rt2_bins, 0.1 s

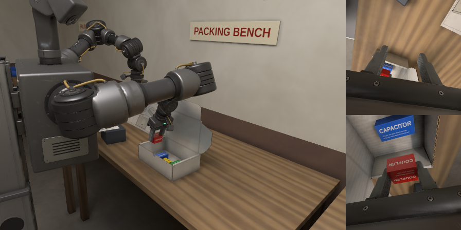R 472 92 112, -5 37 -93, -99 -15 -1, 47. L 460 273 232, 0 0 -100, 95 32 0, 59. Base. Camera -41 -848 583, 51 80 -32, 85 -53 4

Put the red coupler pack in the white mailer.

0 127 128 121 128 129 129 156 128 128 128 128 128 128 119 128 128 128
